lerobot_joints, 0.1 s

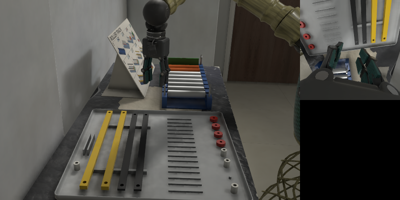R joints 125 35 61 109 -65 -76 1, 685 -97 928, -1 -1 -100, 88 -47 0, 50. Torso joints 479. Base. Camera 720 989 1335, -1 -91 -41, -100 1 1
{"j1.pos": 124.9, "j2.pos": 35.4, "j3.pos": 61.0, "j4.pos": 108.7, "j5.pos": -65.0, "j6.pos": -76.1, "j7.pos": 0.9, "grip.pos": 44, "t1.pos": 479.4, "forward.pos": 0.0, "left.pos": 0.0, "turn_left.pos": 0.0}

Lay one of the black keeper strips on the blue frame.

{"j1.pos": 122.6, "j2.pos": 29.9, "j3.pos": 63.4, "j4.pos": 104.6, "j5.pos": -64.6, "j6.pos": -75.8, "j7.pos": -4.2, "grip.pos": 44, "t1.pos": 478.8, "forward.pos": 0.0, "left.pos": 0.0, "turn_left.pos": 0.0}
